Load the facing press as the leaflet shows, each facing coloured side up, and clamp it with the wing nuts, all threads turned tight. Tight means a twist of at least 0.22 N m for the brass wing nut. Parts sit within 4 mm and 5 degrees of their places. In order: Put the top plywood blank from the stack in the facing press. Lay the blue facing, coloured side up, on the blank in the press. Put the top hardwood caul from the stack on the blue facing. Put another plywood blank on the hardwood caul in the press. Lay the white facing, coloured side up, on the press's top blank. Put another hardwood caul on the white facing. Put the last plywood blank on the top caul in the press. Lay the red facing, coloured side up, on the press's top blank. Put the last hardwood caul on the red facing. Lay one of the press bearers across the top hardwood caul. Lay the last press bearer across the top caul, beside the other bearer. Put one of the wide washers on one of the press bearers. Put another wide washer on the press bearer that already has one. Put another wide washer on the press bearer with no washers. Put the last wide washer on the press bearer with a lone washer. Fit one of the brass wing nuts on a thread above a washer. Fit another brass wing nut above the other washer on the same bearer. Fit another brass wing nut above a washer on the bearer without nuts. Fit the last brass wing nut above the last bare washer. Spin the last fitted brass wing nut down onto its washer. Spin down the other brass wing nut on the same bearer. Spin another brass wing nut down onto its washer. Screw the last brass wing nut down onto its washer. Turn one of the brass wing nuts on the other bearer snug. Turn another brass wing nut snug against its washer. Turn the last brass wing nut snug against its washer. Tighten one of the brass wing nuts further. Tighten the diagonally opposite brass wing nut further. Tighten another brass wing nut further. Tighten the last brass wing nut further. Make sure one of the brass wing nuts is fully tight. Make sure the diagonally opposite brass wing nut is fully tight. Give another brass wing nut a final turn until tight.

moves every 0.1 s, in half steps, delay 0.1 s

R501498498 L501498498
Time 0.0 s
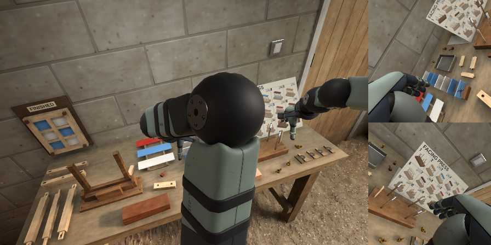C537 R578618382500600499514501599080t513490603i518589604m503590605r489590602e611547304 L480622372500600500486500401080t513510603i518411604m503411605r489410602e505535299

hold
Li501500500r500509501
Lm501500500r500536496
Li502500500m502500500r502554473
Lr502544457
Lr502521462
hold
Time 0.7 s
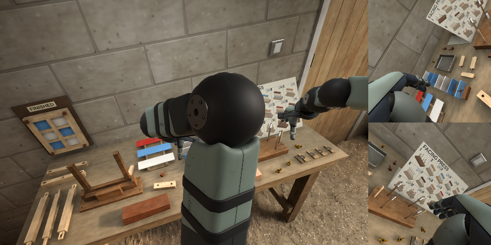C537 R578618382500600499514501599080t513490603i518589604m503590605r489590602e611547304 L480621372500600500486500401080t513510603i520411604m505411605r491463578e505535299

hold
R503500497 L501500498i500501501r500499495
R514498497 L514510499500498500500t500497501i500506501m500504500
R530498497 L532522503500496500500t500493501i500507501m500507500
R555496497 L553538508500494500500t500490501i500507500m500510500
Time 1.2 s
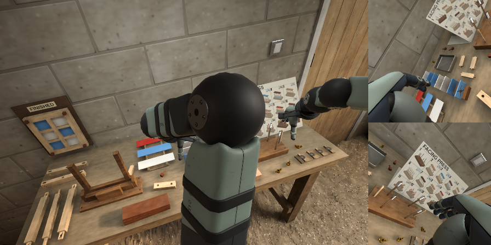C537 R579618382500600499514501599080t513490603i518589604m503590605r489590602e612547303 L481622372500600500487500401080t513510603i520414605m505411605r491466556e506535300

R575496496 L573554511500490500500t500494500i500504499m500505500e548524521
R594496496 L588566514500484500500t500495500i500500498m500505500e539522517
R606494495502500500500 L596572516500480502500i500499499e527518518
R602492496 L599574517500478502500t500497500m500501500e521522526
R587494495 L597574518502476500500t500499500i500502500m500501500e520530538
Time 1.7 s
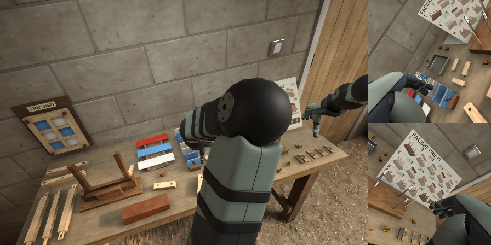C537 R599617382500600500514500599080t513490603i518589604m503590605r489590602e626548298 L500637376500600499498499400066t513500604i520421605m505421605r491466555e516540304

R567496496 L595576518502476500500e516540550
R547496497 L595576518502476500500e515550560
R522498499 L593580517502478500500e513564569
R506498499 L588580516502480500500e512578573
L573576513500486500500e507582570
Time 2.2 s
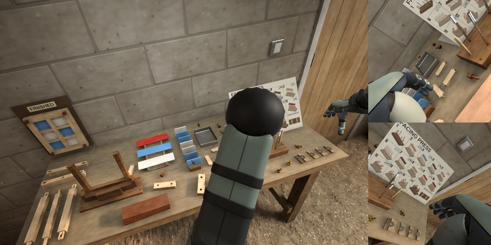C537 R616617382499600500514500599080t513490603i518589604m503590605r489590602e635550293 L526658382500600500519500402064t513499604i520423605m505422605r491466555e520551317

L556570509500492500500e502580561
L530556503502496500500e495566547
L508540500e490548533
L498520499e492526518
hold
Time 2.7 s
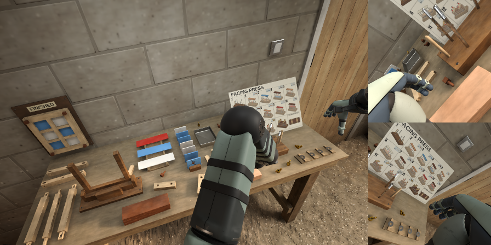C537 R616617382500600500514500599080t513490603i518589604m503590605r489590602e635550293 L539675384500600500527500404064t513499604i520423605m505422605r491466555e520569331

hold
hold
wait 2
R495496497 L495498497
hold
hold
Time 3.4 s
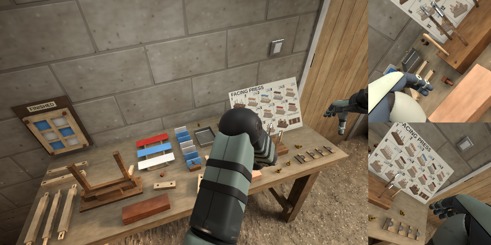C537 R616616382500600500514500599080t513490603i518589604m503590605r489590602e635550293 L539676384500600500527500404064t513499604i520423605m505422605r491466555e519570332

hold
hold
L499514502
L497532505500502500500
L497548503
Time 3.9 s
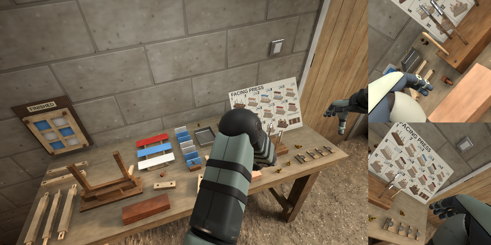C537 R615616382500600500514500599080t513490603i518589604m503590605r489590602e634549293 L538678384500600500527500404064t513499604i520423605m505422605r491466555e519570332

L496550501e499548521
L500542498e493544520
L500530498e489532515
L498516499500500500500
hold
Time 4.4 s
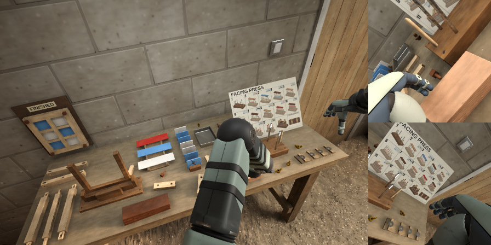C537 R615616382500600500514500599080t513490603i518589604m503590605r489590602e634549293 L538689385500600500526500403064t513499604i520423605m505422605r491466555e519581337

hold
hold
Lt500496500i500504500m500503500
Lt500495500i500505500m500505500
Lt500495500i500505500m500505500
Lt500495500i500505500m500505500
